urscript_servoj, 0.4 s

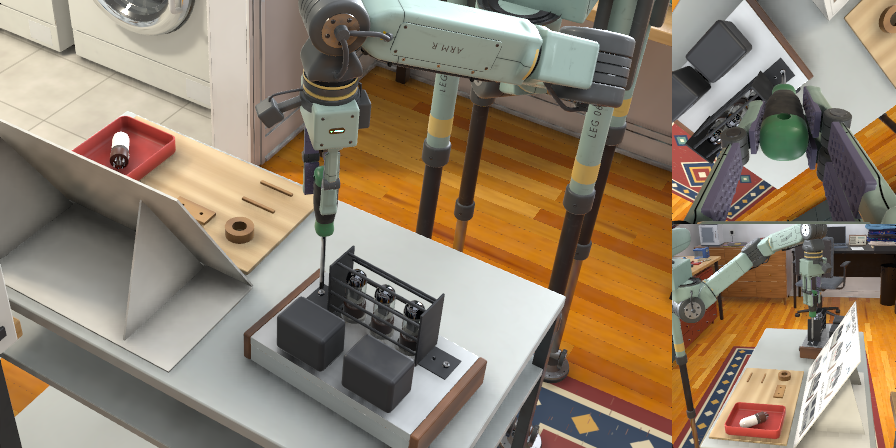R joints -39 119 76 82 61 106 0, 727 -75 233, 0 0 -100, -77 -64 0, 31. Torso joints 608. Base. Camera 1631 356 1037, -69 -32 -65, -45 89 4
servoj([-0.6845, 2.0848, 1.3217, 1.4299, 1.0728, 1.8546, -0.0048])
rq_move(189)
set_torso([0.608])
set_base([0.000, 0.000, 0.0000])

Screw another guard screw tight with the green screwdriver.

servoj([-0.6910, 2.0952, 1.3330, 1.4301, 1.0634, 1.8437, -0.9466])
rq_move(214)
